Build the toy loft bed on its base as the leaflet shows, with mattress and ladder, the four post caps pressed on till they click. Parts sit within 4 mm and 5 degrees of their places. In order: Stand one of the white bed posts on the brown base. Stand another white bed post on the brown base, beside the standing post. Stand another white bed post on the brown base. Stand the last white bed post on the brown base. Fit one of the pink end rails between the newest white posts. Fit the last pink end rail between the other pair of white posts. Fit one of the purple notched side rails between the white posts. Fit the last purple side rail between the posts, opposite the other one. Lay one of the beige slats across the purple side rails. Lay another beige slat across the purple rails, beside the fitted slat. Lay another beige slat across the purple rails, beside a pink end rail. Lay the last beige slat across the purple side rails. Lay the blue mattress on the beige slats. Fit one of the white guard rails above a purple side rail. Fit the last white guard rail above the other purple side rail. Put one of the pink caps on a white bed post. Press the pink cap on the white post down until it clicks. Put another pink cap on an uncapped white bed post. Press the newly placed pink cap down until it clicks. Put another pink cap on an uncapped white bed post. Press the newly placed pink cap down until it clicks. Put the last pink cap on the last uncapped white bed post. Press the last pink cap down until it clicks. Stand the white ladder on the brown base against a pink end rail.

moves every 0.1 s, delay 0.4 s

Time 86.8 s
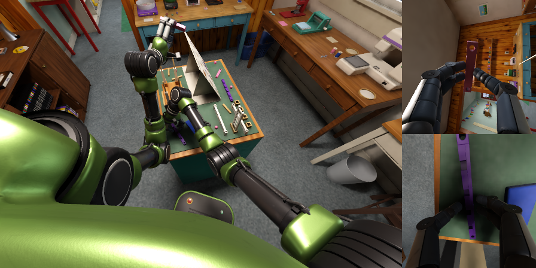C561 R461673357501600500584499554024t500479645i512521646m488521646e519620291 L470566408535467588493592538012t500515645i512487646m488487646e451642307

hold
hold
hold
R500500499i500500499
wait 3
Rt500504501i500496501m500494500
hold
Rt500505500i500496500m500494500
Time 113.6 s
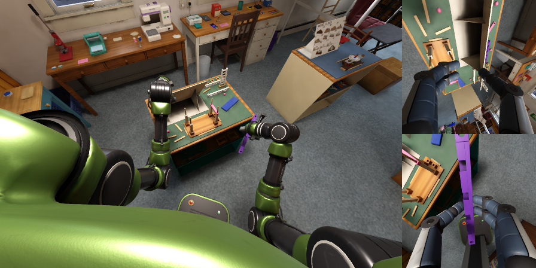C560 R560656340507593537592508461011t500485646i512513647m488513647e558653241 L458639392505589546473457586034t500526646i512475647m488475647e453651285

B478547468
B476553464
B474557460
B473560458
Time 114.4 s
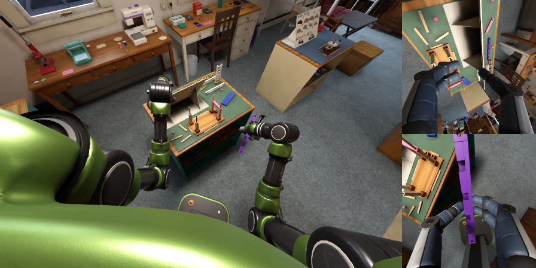C561 R559656340507593537592509461011t500484646i512513646m488513647e560653243 L457639392504589546473457586034t500526646i512475647m488475647e454651284

B474557461
B476552464
B479546468
B482539473
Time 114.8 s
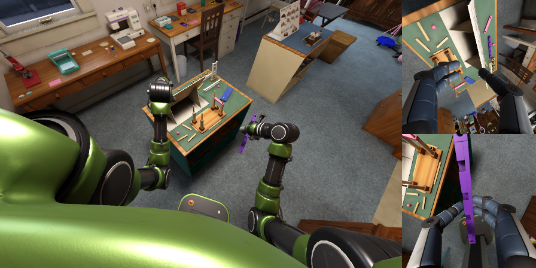C560 R559656340507593537592508461011t500484646i512513646m488513647e561653243 L457639392504589546473457586034t500526646i512475647m488475647e455651285

B485531478
B489523484
B493514490
B498506496
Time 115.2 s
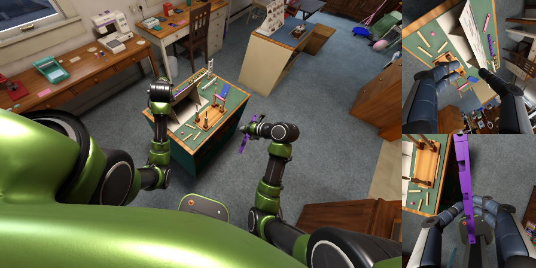C561 R560656340508593537592508461011t500484646i512513646m488513647e560653242 L457639392505589546473457586034t500526646i512475647m488475647e455651285

B501505497
B503512493
B505522486
B508530481
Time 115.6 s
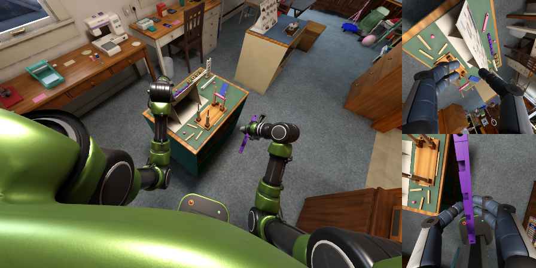C561 R560656340508593537592508461011t500484646i512513646m488513647e559653241 L458639392505589546473457586034t500526646i512475647m488475647e453651285

B509538477
B511545473
Ri500493497 B513552469
B514556465
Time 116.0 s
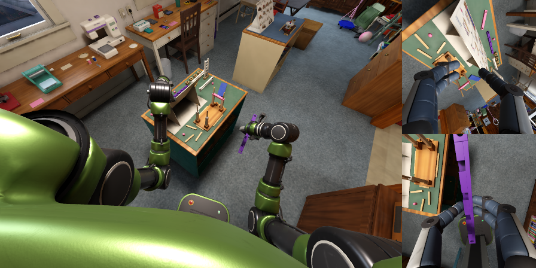C560 R558656340507593537592509461011t500484646i512513646m488513647e556653242 L456638392504589546473457586034t500526646i512475647m488475647e450651284

B515559463
B517562461
B517565460
B517565460
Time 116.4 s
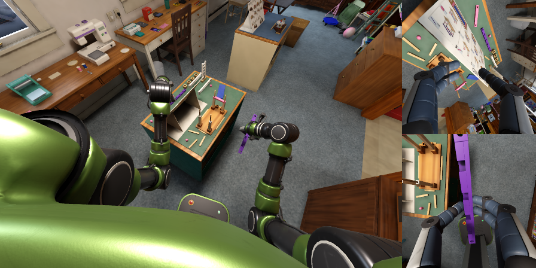C560 R559656340507593537592509461011t500485646i512513646m488513647e559653241 L457639392504589546473457586034t500526646i512475647m488475647e454651283

B517564460
B517562461
B515559463
B514555466
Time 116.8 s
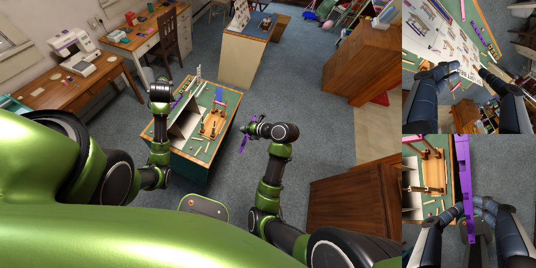C561 R559656340507593537592509461011t500485646i512513646m488513647e560653240 L457639392504589546473457586034t500526646i512475647m488475647e454651282

B513550470
B511543473
B509536477
B507529482
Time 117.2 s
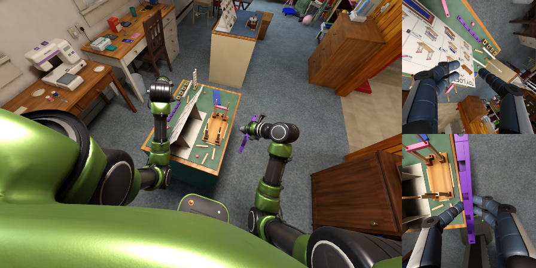C561 R559656339507593537592508461011t500485646i512513646m488513647e558653241 L457639392505589546473457586034t500526646i512475647m488475647e452651284

B505521488
B502511493
hold
hold
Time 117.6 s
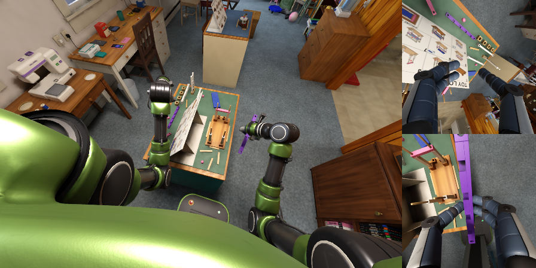C561 R560656339508593537592508461011t500485646i512513646m488513647e558653240 L457639392505589546473457586034t500526646i512475647m488475647e453651284

hold
hold
hold
L494511497498498499500
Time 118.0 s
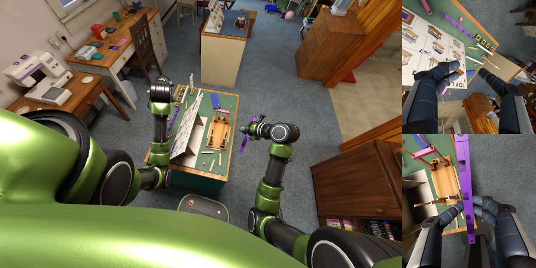C561 R560656339507593537592508461011t500485646i512513646m488513647e558653240 L457639392505589546473457586034t500526646i512475647m488475647e453651284

L491523492495496499500
L487538486492494498500
L484549482490492497500
L481557480489491497500
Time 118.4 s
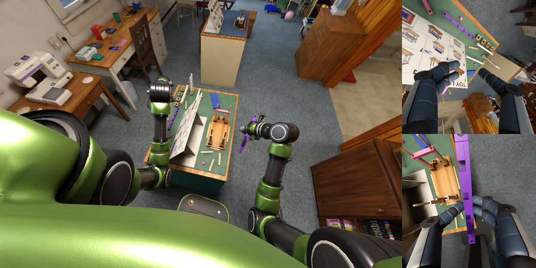C561 R559656339507593537592509461011t500485646i512513646m488513647e557653241 L457639392504589546473457586034t500526646i512475647m488475647e452651284

L479561479488490498500
L478563479487489498500
L478563479487489498500
L478563479487489499500
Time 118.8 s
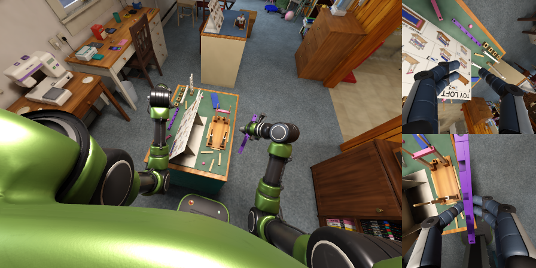C561 R559656339507593537592509461011t500485646i512513646m488513647e557653241 L452652388504593538465466587034t500526646i512475647m488475647e451652279

L479562479488489499500
L478562479488489500500
L479562479488489500500
L480562480488490500500
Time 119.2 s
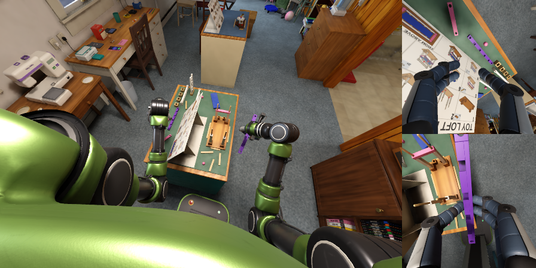C561 R559656339507593537592508461011t500485646i512513646m488513647e557653241 L445674381503597524454480586034t500526646i512475647m488475647e450653272

L482559482489491500500
L487550486492493501500
L492538491
L496523495498498501500
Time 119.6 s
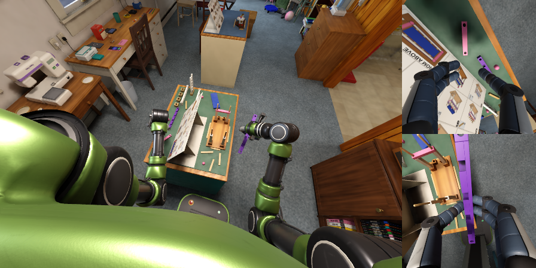C561 R559656340507593537592509461011t500485646i512513646m488513647e557653241 L438695374501600510443493582034t500526646i512475647m488475647e449654269

hold
hold
hold
hold
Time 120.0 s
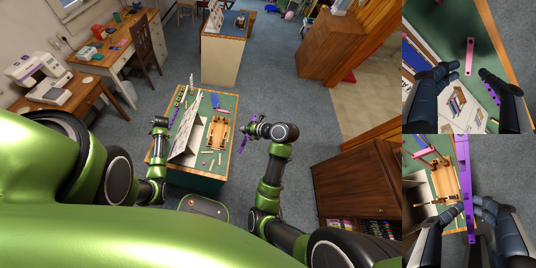C561 R559656339507593537592508461011t500485646i512513646m488513647e557653241 L433712369500600501437500578034t500526646i512475647m488475647e449654269

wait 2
L500508500t500498499i500502499m500502499
L500516500t500494499i500505499m500504499
L500523500501500500500t500498500i500501500m500501500
L500524499t500496499i500503499m500503499
L500523499t500499500i500501500m500502500
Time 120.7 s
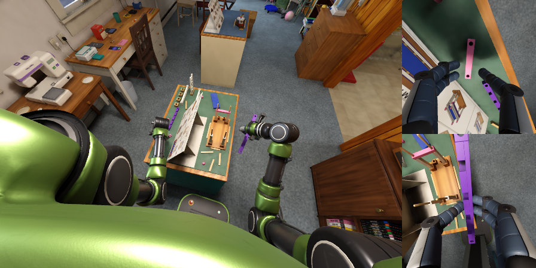C561 R559656339507593537592508461011t500485646i512513646m488513647e557653241 L433714369500600500436500577034t500526646i512475647m488475647e449654269

L500519499t500497500i500502500
L500512499t500495498i500504499m500503499
L500506499t500500501i500500501m500501501
Lt500502501
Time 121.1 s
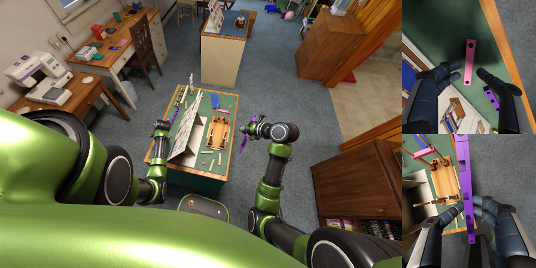C561 R559656339507593537592508461011t500485646i512513646m488513647e557653241 L433721369500600501436500577027t500522645i512479646m488478646e449654270

hold
hold
Lt500496500i500503500m500504500
Lt500495500i500504500m500505500
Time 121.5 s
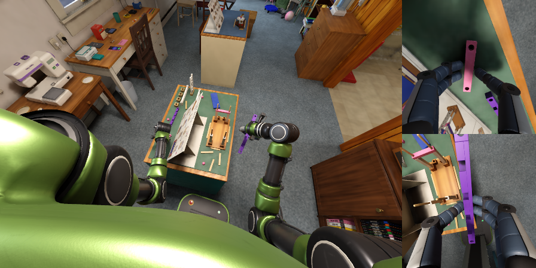C561 R559656340507593537592508461011t500485646i512513646m488513647e557653241 L433725369500600501436499577022t500520645i512481646m488480646e449654270

Lt500495500i500505500m500505500
Rt500510496i500494498m500491497 Lt500495500i500505500m500505500
Lt500495500i500505500m500505500
Lt500499500i500502500m500505500
Lt500496498i500502499m500503499
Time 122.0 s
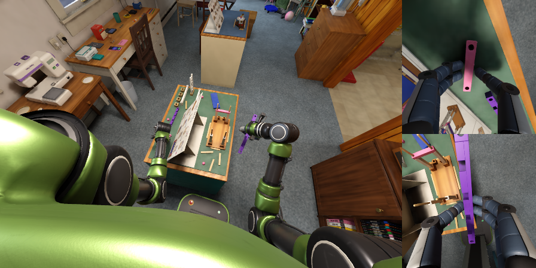C561 R559656340507593537592509461011t500485646i512513646m488513647e557653241 L433725370500600501437499577019t500518645i512482646m488482647e449654271

Lt500493497i500505498m500505498
L500500498t500489495i500507497m500507497
L500492498t500490496
L499484498500500499500i500507497
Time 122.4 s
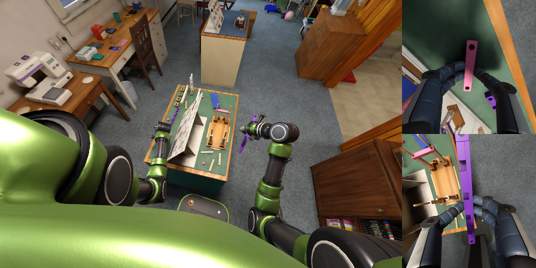C561 R559656340507593537592509461011t500485645i512513646m488513647e557653241 L433725370500600501436499577013t500516646i512485647m488485647e449654271

L499477499
L500477499
L500483499499499500500
hold
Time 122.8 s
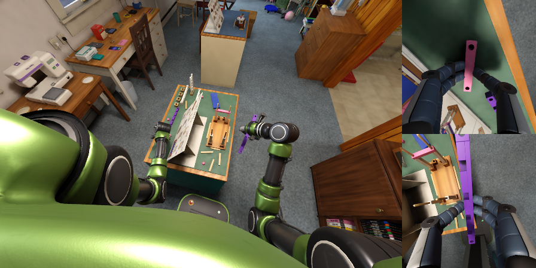C561 R559656340507593537592508461011t500485645i512514646m488513647e557653241 L433725369500600501436499577011t500514645i512486646m488486647e449654270

hold
L500498499500500500500
L500499499
hold
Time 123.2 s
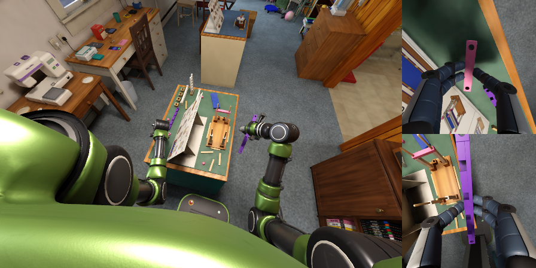C561 R559656340507593537592508461011t500485645i512514646m488513647e557653241 L433718369501600501436500577011t500514645i512486646m488486647e449654269

hold
L502488499500501500500
L505476500501502499500
L512460499502504499500
L520450498502506499500
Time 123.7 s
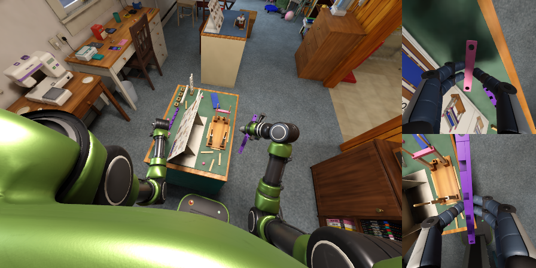C561 R559656339507593537592508461011t500485645i512514646m488513647e557653241 L433717369501600500436500577011t500514645i512486646m488486647e449654269

L526442496503508499500
L529440496503509499500
L531439495503509498500
L532439496503510498500
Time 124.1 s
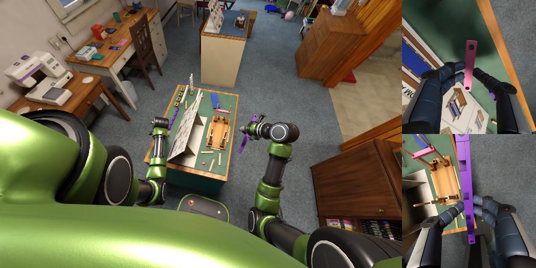C561 R559656339507593537592508461011t500485645i512514646m488513647e557653241 L434711369502600501437500578011t500514645i512486646m488486647e449654268

L533440496504510499500
L535441496504511499500m500508497
L537443495503511499500
L540446495502512499500
